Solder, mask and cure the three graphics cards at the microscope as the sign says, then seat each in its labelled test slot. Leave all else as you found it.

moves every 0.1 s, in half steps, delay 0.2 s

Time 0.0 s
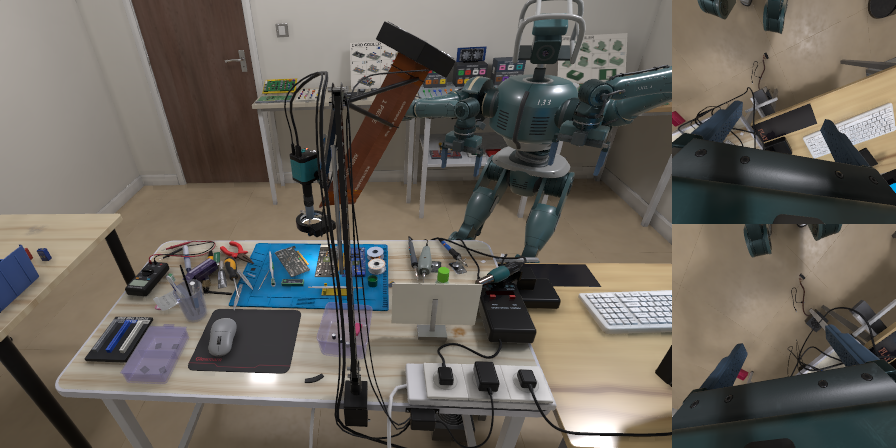C533 R600654561500600501575500433110e560614623 L665632510499600500574500432110e740572515

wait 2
R506500500499502496500
R515500499499506491500
R523502499499512485500e498500506
R534500500498516479500e497496510
R540496498496520473500e496500511
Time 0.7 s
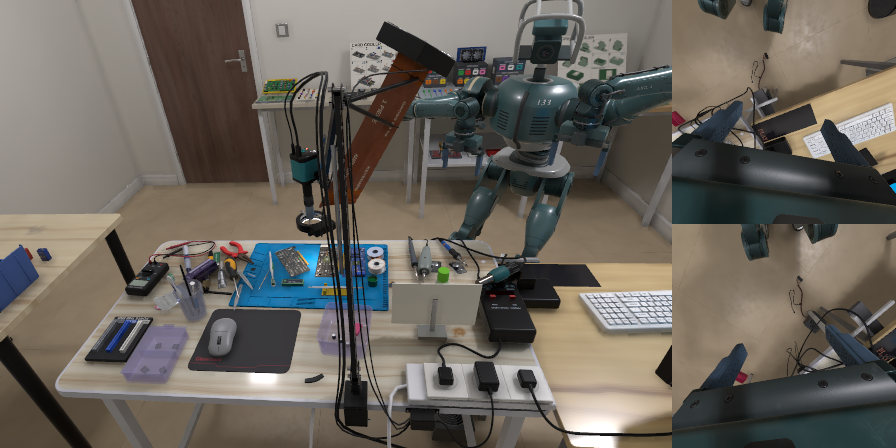C533 R602654561505600500572496431110e560614624 L665632510499600500574500432110e740572515

R549494497498524466500e496502513
R559488498501530458500e495504515
R564478495502536454500e495506517
R567468494506542447500e493508523
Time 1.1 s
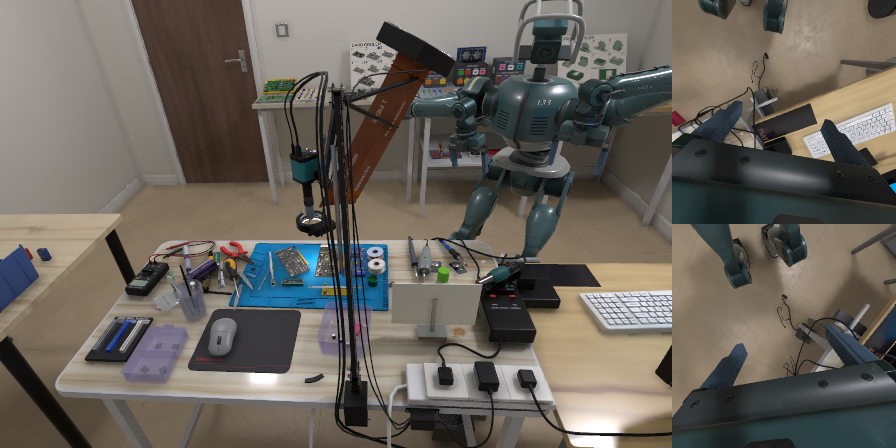C533 R612653560527596496557481420110e559614627 L665632510499600500574500433110e740572515

R568456492512546441500e492508525
R567442488518550437500e494506525 Le500502500
R560430481524554432500e493506527
R548418475530558426500e493508529 Le501504503
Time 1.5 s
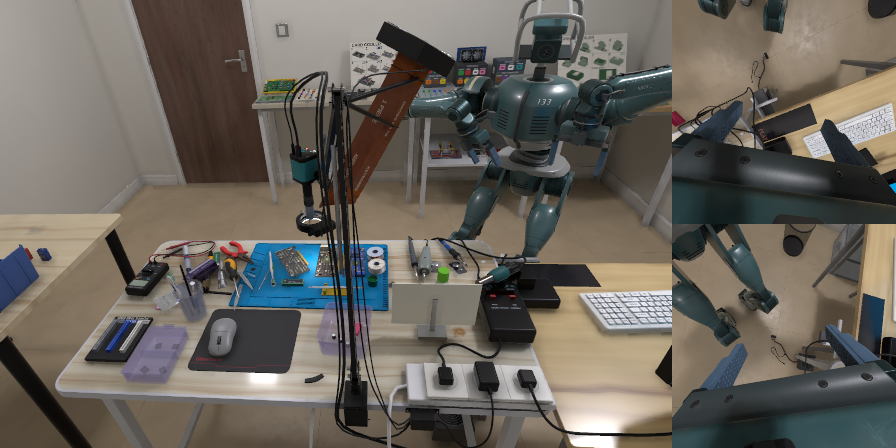C533 R627644559561578487516472405110e557615632 L665632510499600500574500433110e740571515

R532404470536560419500e493506534 Le500498500
R515400465544560413500e493508534 Le500498500
R491400455550560409500e494510532
R466404449556560404500e495510534
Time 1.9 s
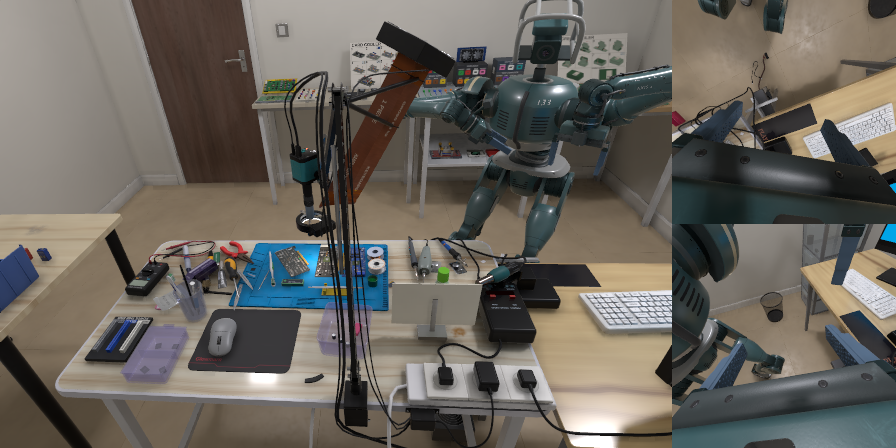C533 R636625553586540468463505407110e556616638 L665632510499600500574500432110e740572515

R442414446559558399500e495510536
R417430444562556396500e497510535
R396452446564554392500e497506537
R380476454563552388500
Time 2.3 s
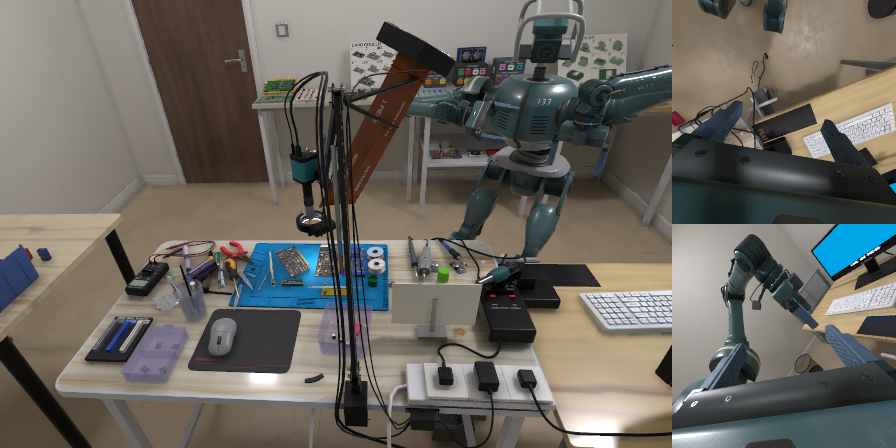C533 R627605541577498437458573446110e555618646 L665632510499600500574500433110e740572515

R371506463564552386500
R367534475561552387500
R369562490559552389500
R380582508555554392500e502500534
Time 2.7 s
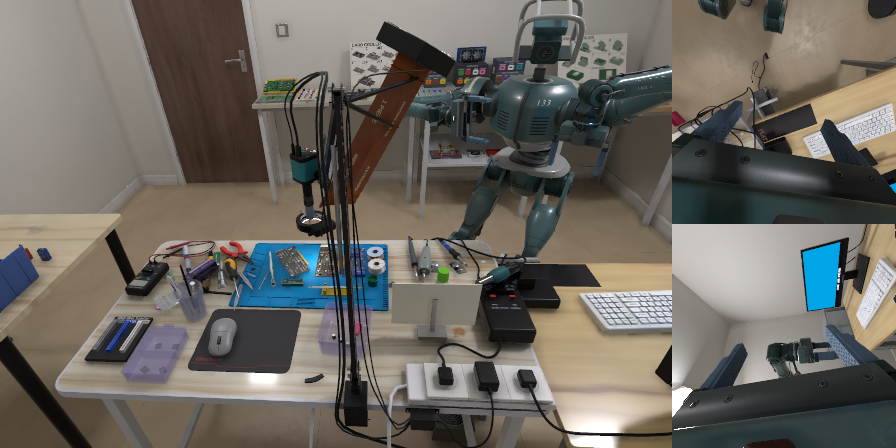C533 R600603532536488407525597497110e555619654 L665632510499600500574500432110e740572515

R395600527554554396500e504496533
R413610544552556401500e504502535
R431616560551556407500e505504531
R450618572549558413500e504502527
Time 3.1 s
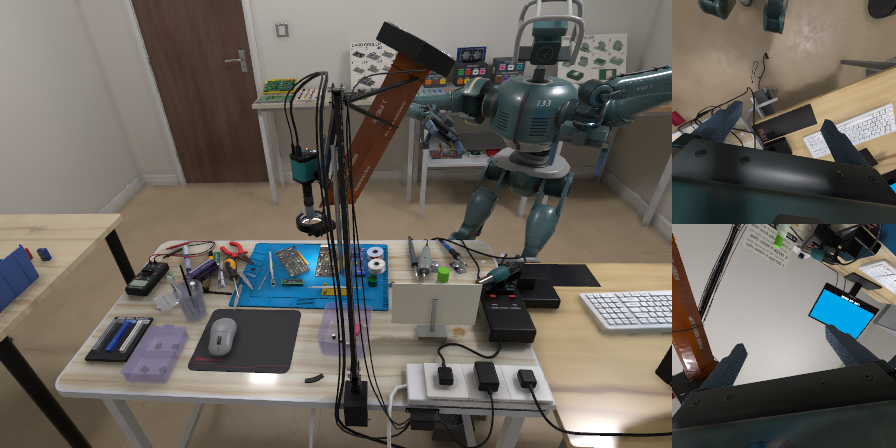C533 R575622535496519402589545505110e556620662 L665632510499600500574500432110e740571515

R469612583548556423500e505498525
R486600590545554430500
R499588594545552439500
R510578593542548446500
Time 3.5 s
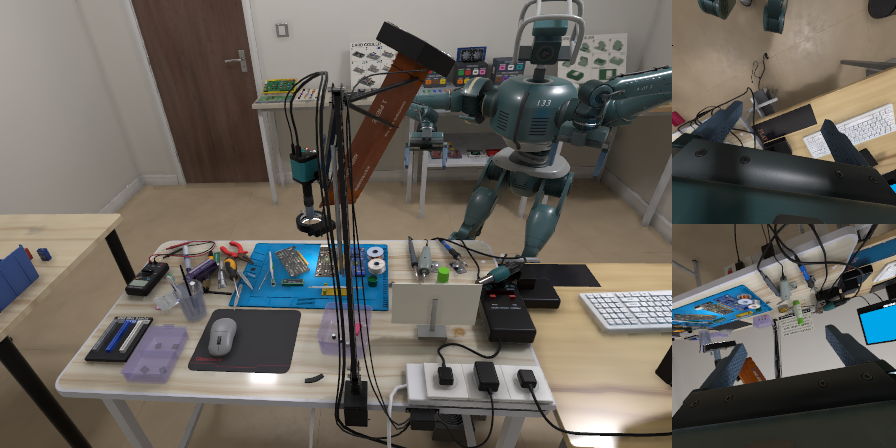C533 R565647552482561423594487469110e557620668 L665632510499600500574500432110e740572515

R518564590540542454500
R521550584537538462500
R522538576533532469500
R523530566529528474500
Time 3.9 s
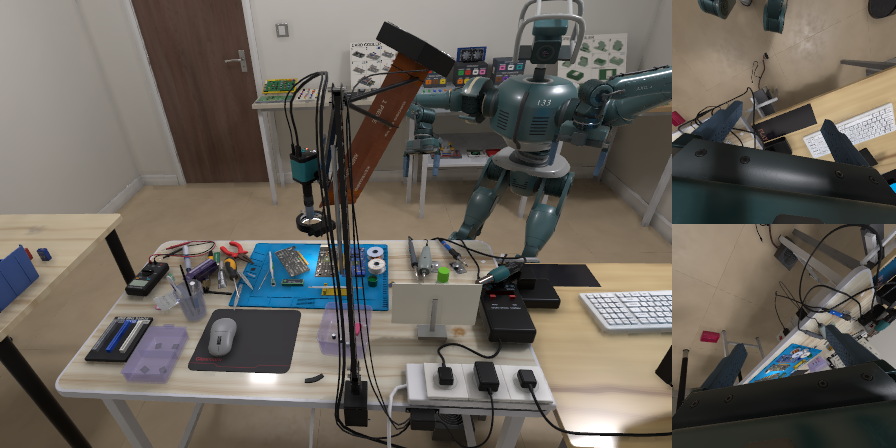C533 R568663573489587452567471432110e558621673 L665632510499600500574500433110e740572515

R520520555526522479500
R516514543521516486500
R511508531516512490500
R507504519508508494500
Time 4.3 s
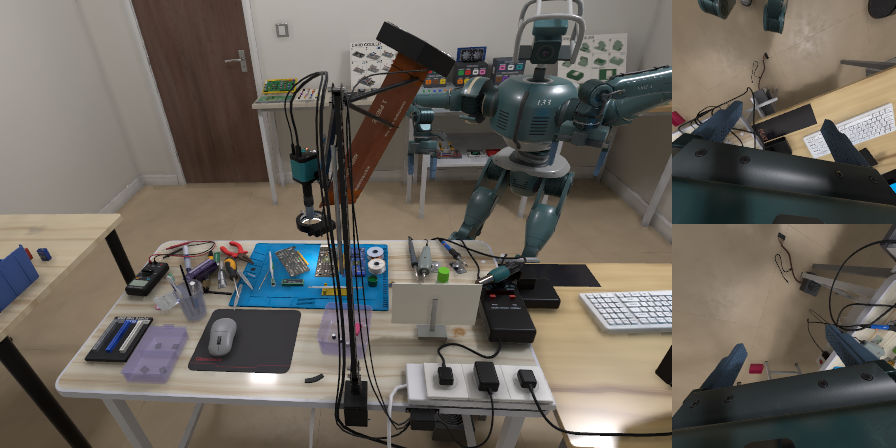C533 R573669587498596473547477415110e559621675 L665632510499600500574500433110e740572515

R502502507503504497500
hold
hold
R500500500
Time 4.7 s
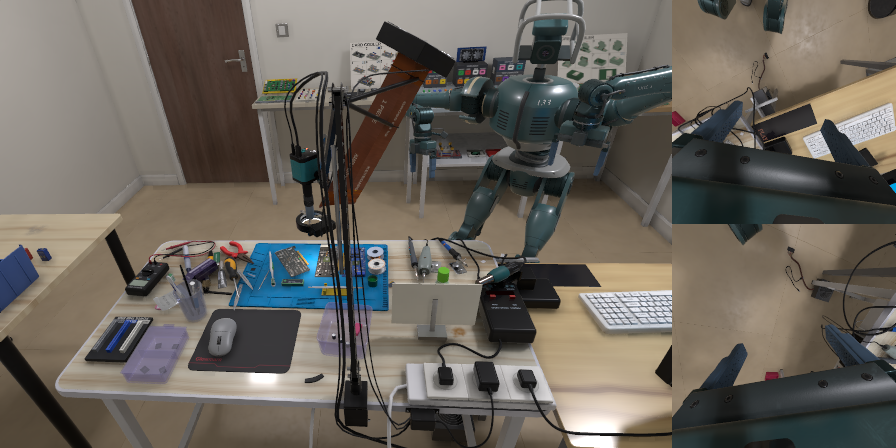C533 R574670590501598479541481411110e559621676 L665632510499600500574500433110e740572515

hold
L501500498
L504498493499498502500
L509494484499494502500
L514490475497492503500
L519488466496490505500e527502508
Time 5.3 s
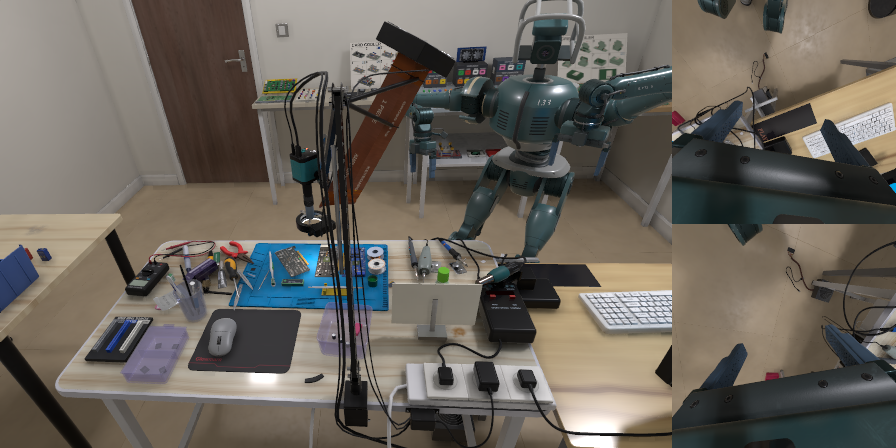C533 R574670590501598479541481411110e559621676 L665632509498600499575501433110e741572515

L526486458496486507500e532504512
L533482450495484509500e538510512
L541482444495482509500e544514514
L549484440496480511500e548518515
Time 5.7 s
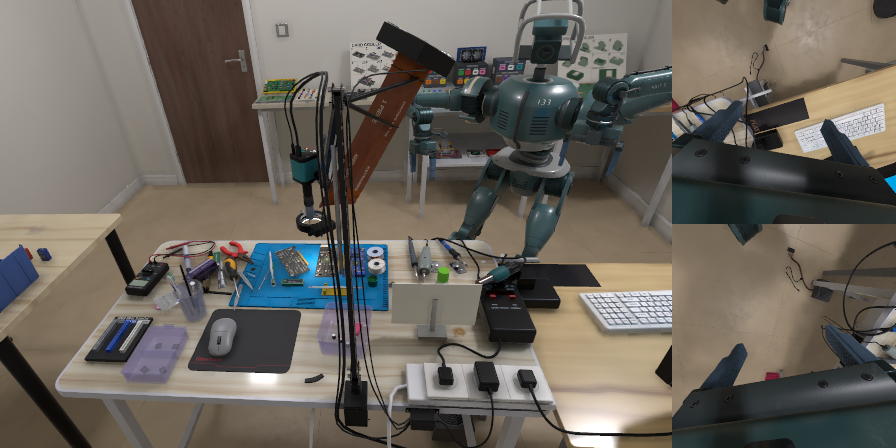C533 R574670590501598479541481411110e559621676 L670629501494600496580502441110e748574518

L556486436496478511500e552526514
L563490434498476512500e553532513
L567498435498476514500e552538514
L570506438500478515500e550546514
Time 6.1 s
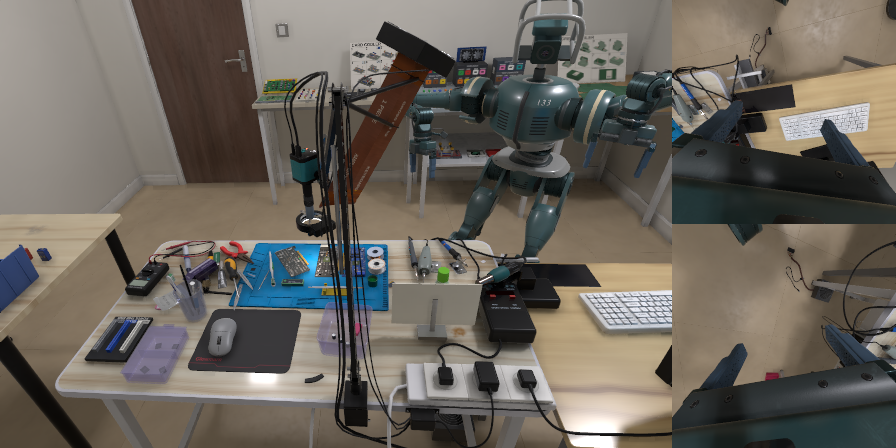C533 R574670590501598479541480411110e559620676 L682625487486599492588509454110e760580521

L571514441502478513500e549554511
L568526444504480514500e541560505
L563538449506482514500e535566503
L553550454508484513500e526570498
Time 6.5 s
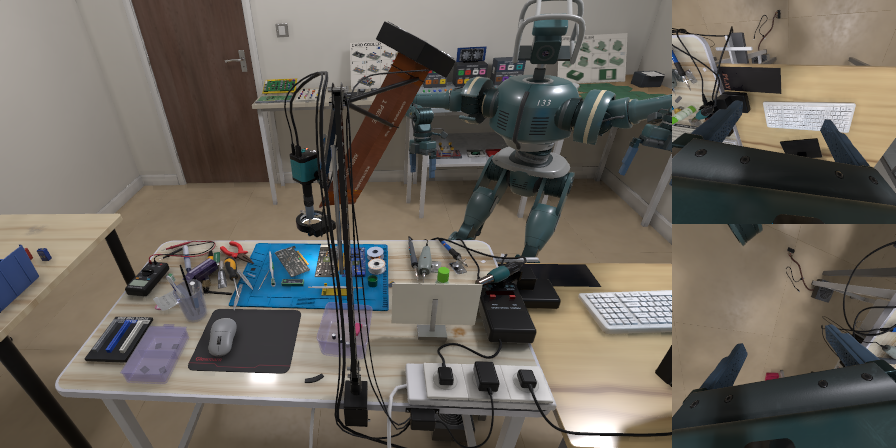C533 R574670590501598479541480411110e559620676 L697627473476597490593520470110e770592523

L540558460508488513500
L526566464511492512500e506574487
L510572470512496508500e495570482
L493576475513498506500
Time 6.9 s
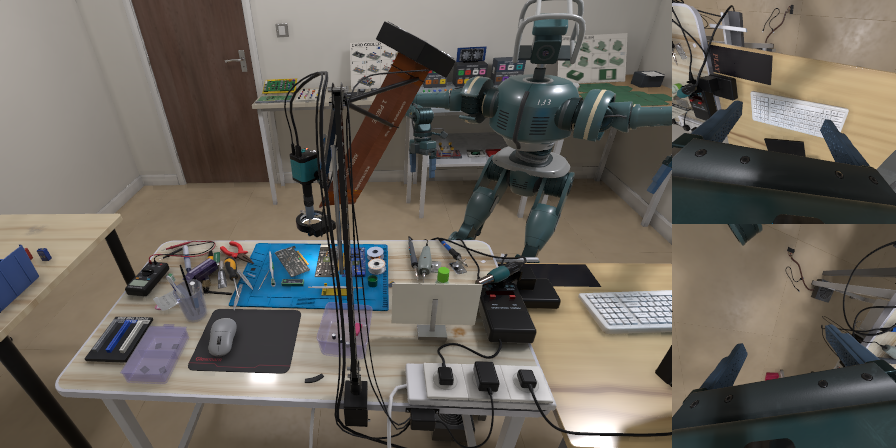C533 R574670590501598479541480411110e559620676 L708638463466594493593533482110e774608521

Re498500499 L477574480511502506500e472566470
L461570483510508503500e462560467
L448560486508512501500e453548464
L437552486505514497500e445534462
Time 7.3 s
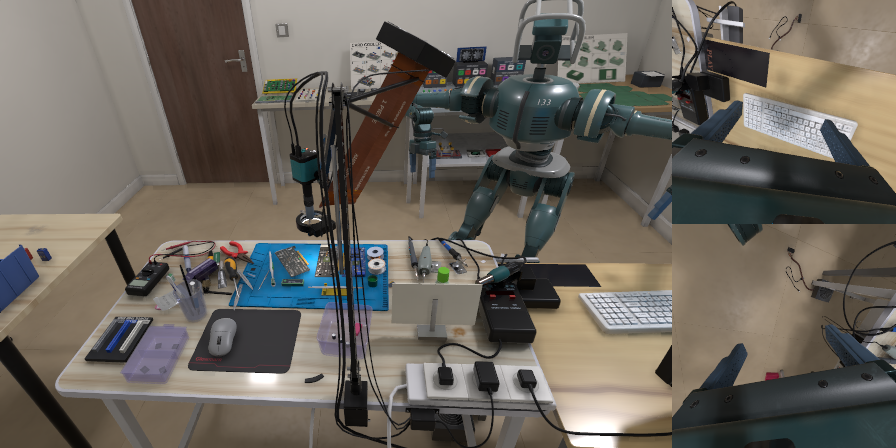C533 R574670590501598479541481411110e559620676 L705655458461592502591539485110e768623515

L432542489502516494500e441524462
L429532492501518492500e436512463
L428522494497518491500e434506464
L431510493493518489500e434500469
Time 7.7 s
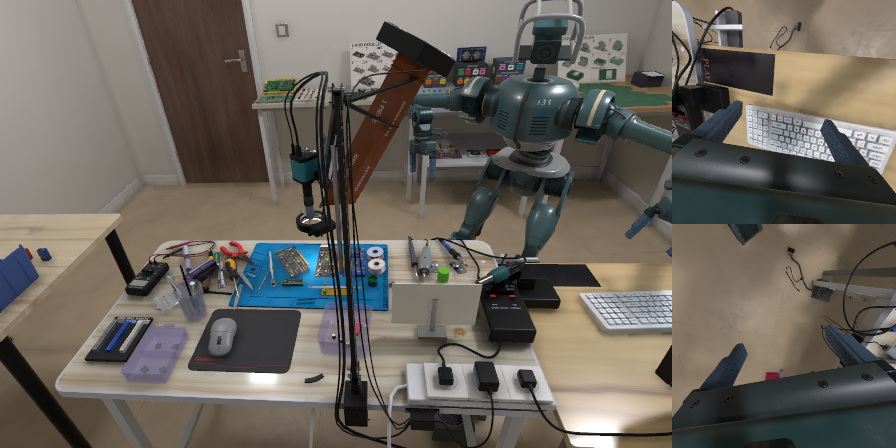C533 R574670590501598479541481411110e559621676 L691666455464593510589537476110e754629506

L436502490492518487500e434486471
L440494489490518486500e440478477
L447486489490516486500e443478482
L454482487488514486500e446474485
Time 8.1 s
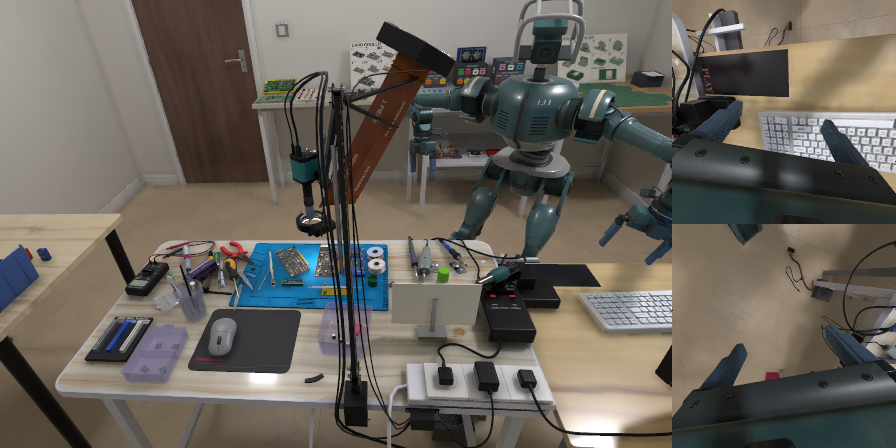C533 R574670590501598479541481411110e559621676 L676667453475596510588527461110e740626500

L460478487485512487500e454470487
L466476487487512488500e457468490
L473474487487510488500e463470492
L478474489488508490500e470478497
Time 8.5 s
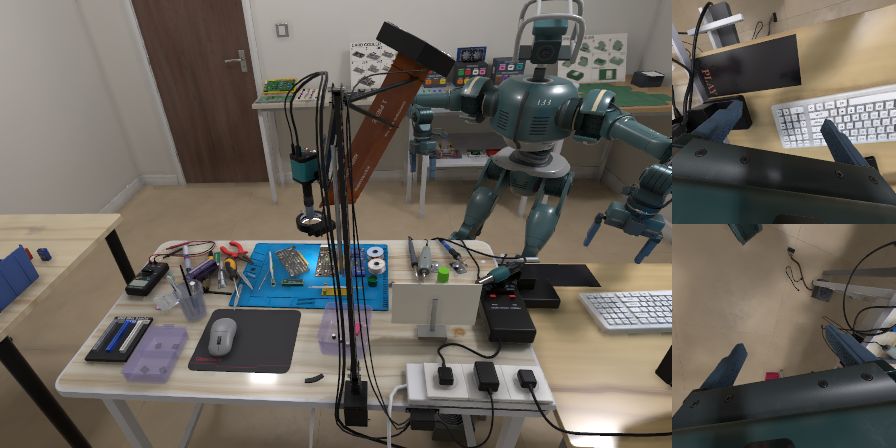C533 R574670590501598479541481411110e559621676 L666663451486599503585514450110e729620497

L482478492490506493500e477480499
L486482491492504493500e483482501
L492484493493502496500e484486497
L495490496497502497500
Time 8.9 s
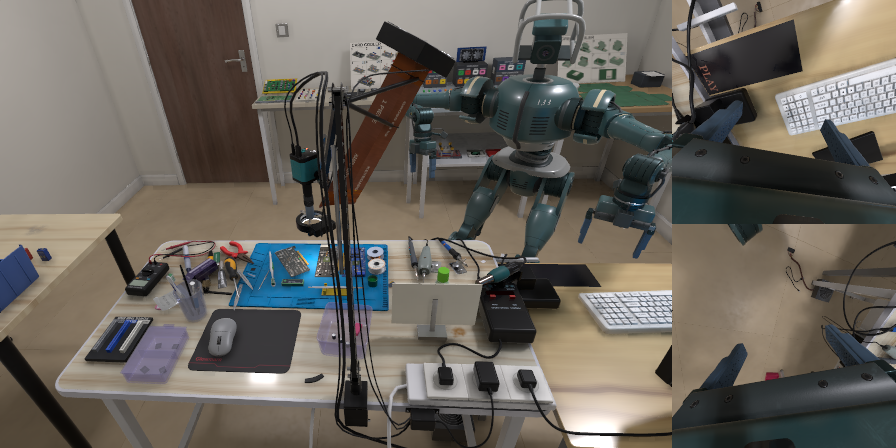C533 R574670590501598479541481411110e559621676 L661658448493600495583503444110e723615496

hold
hold
hold
hold
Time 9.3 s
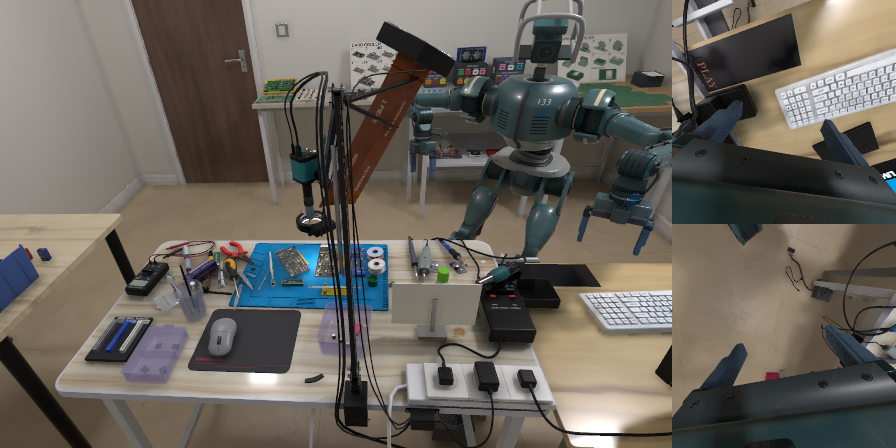C533 R574670590501598479541481411110e559621676 L660656448495600493582500443110e722614496

B501498501
B503496502
B505493503
B507491505
B508488506
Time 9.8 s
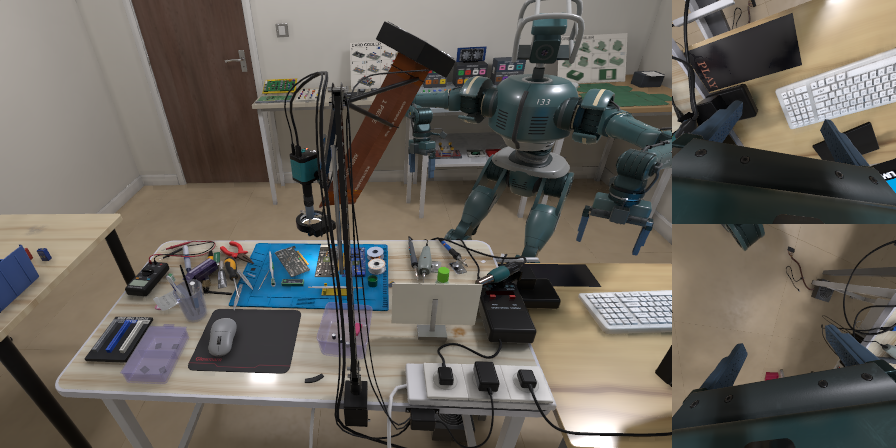C533 R572670590501598479542481411110e557621676 L659656448495600493583500444110e720614497

B510486507
B512483509
B513481510
B515479511
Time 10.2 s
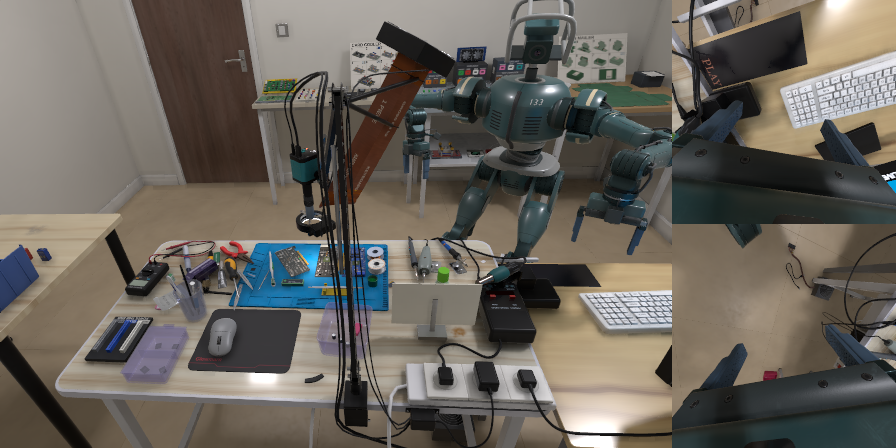C533 R565670588502598479544481412110e548621673 L655656448495600493584500446110e716614498

B516477512
B518475513
B519473513
B520471514
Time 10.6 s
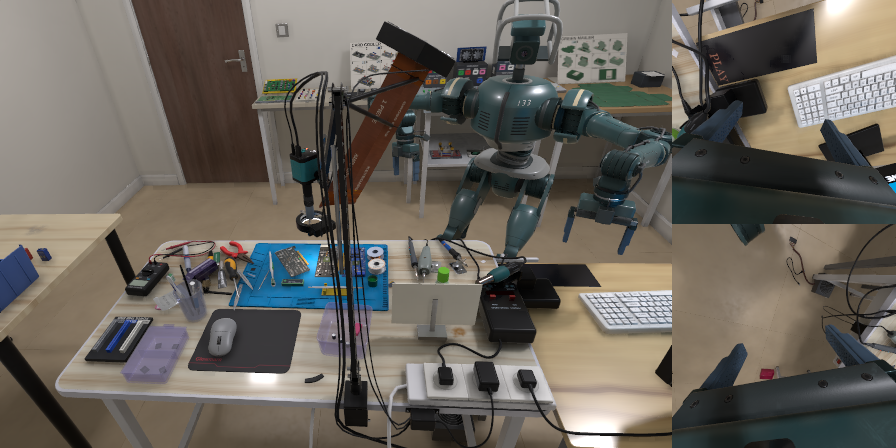C533 R554670585502598479547481414110e534621670 L649656449496600493586500449110e708614501

B522470516
B523469517
B524467517
B525465518
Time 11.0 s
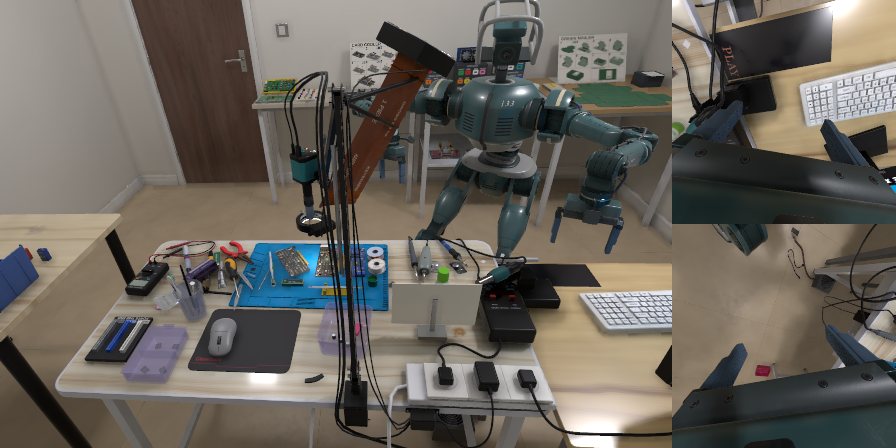C533 R540670581503598479551481416110e516621664 L641656449496600493588500453110e697614504

B525464518
B526464519
B527463519
B527462520
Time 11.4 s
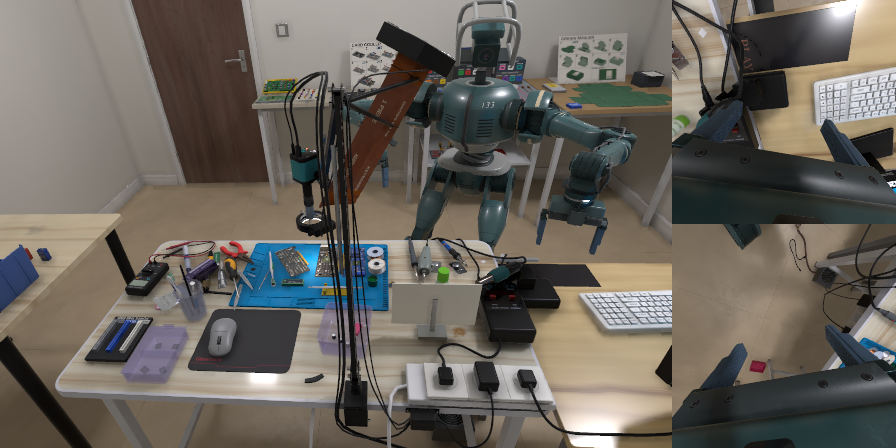C533 R523670575504598480556481419110e494621657 L632656449496600492591500458110e684614507

B527462520
B528462520
B528461520
B528461520
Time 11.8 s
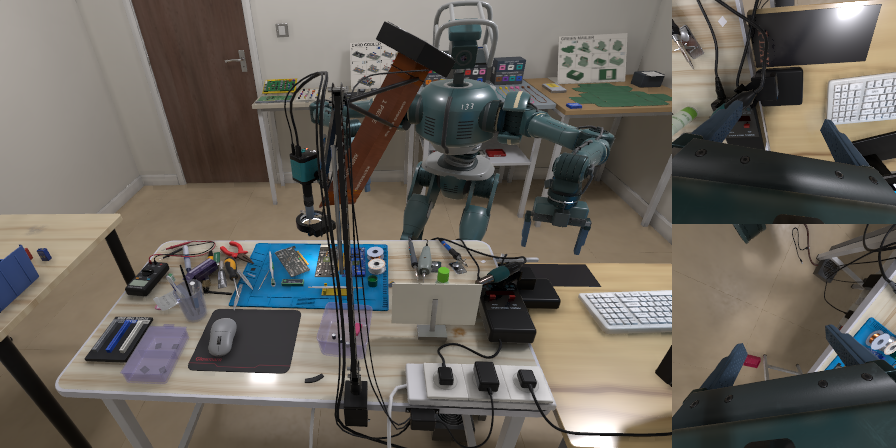C533 R505670567506598480561481423110e471621647 L622656448497600492593500464110e671614509

B528462520
B527462519
B527463519
B526463519
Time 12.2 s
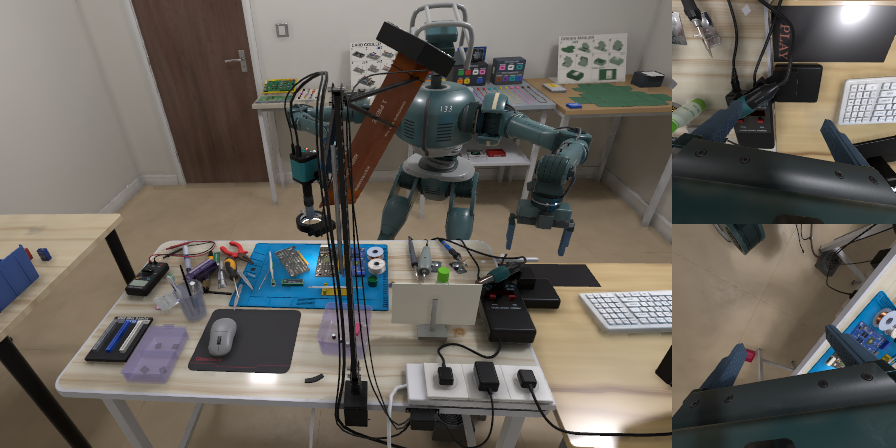C533 R488670558507598480565481427110e449621636 L611656446497600492595500470110e656614511

B526464519
B525465518
B524467517
B523468517
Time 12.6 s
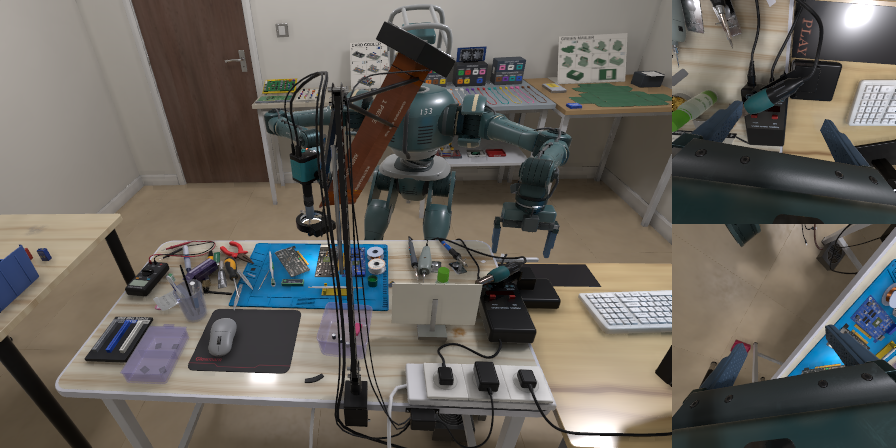C533 R472670549508598481569481431110e429621624 L602656445498600492597500475110e643614511

B522469516
B521470515
B520472514
B519474514
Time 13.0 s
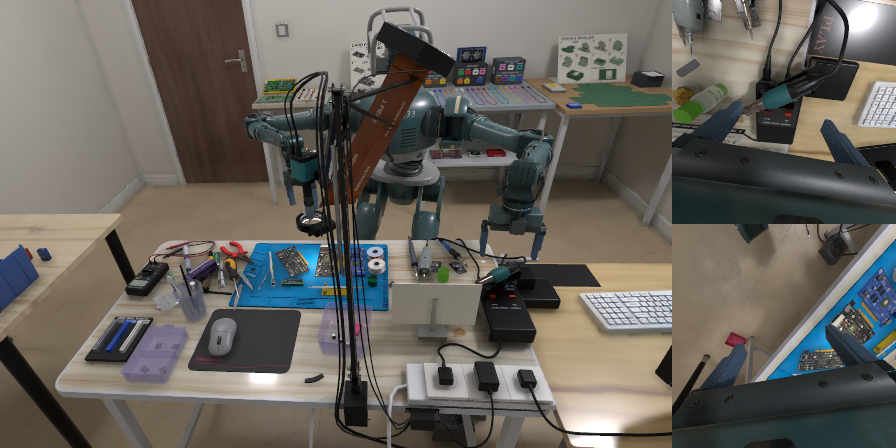C533 R459670540509598481573481434110e412621613 L594656442498600492598500480110e632614511

B517476513
B515478511
B514481510
B512483509
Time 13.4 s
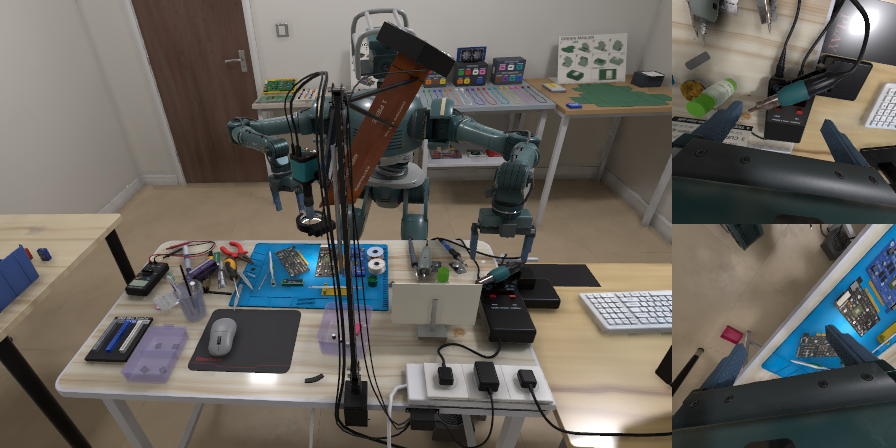C533 R449670533510598482575481437110e399621604 L588656441498600492599500484110e623614511

B511485508
B509487506
B507490505
B505492504
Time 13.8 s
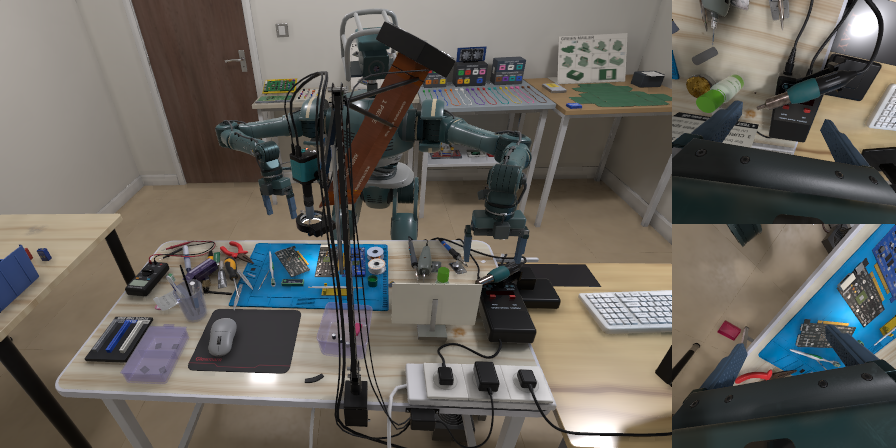C533 R443670528510598482577481439110e391621598 L584656439499600492599500486110e617614510

B504495503
B502497501
hold
hold
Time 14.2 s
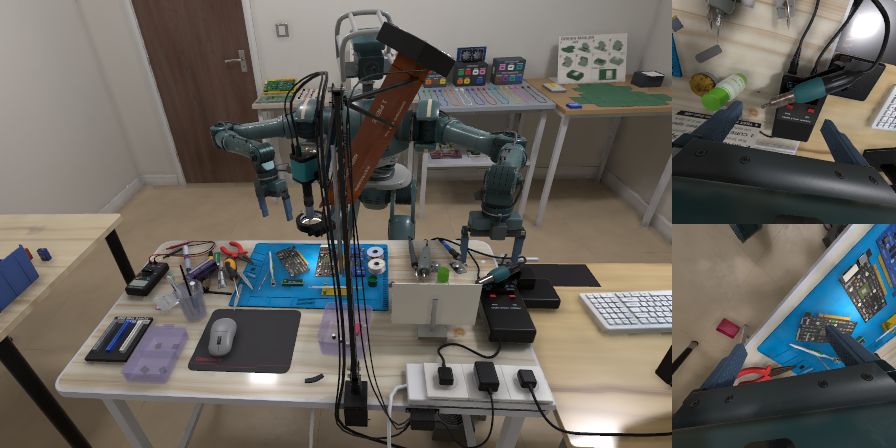C533 R441670526510598482577481440110e389621596 L582656439499600492599500487110e615614510

hold
hold
L501502498500500500460
L502506494502500501460
L504512489502500501460
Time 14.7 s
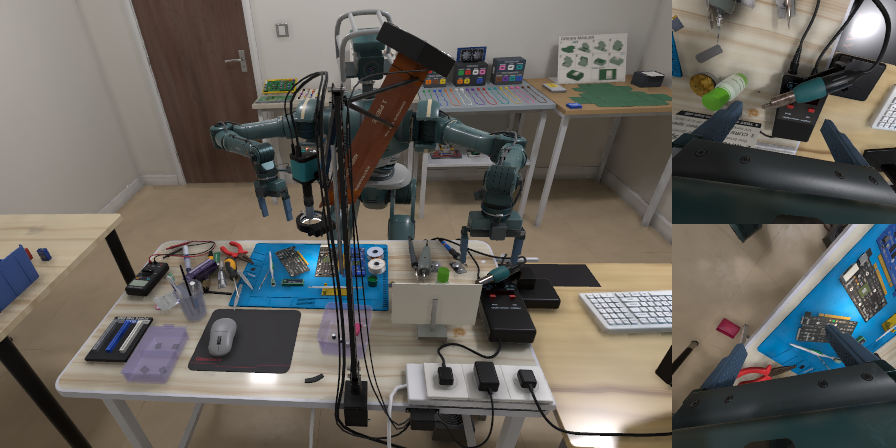C533 R441670526510598482577481440110e389621596 L582656439499600492599500487109e615614510

L507516485503498499460
L507518483504498499460
L506520481504498501460
L508520482504498501460
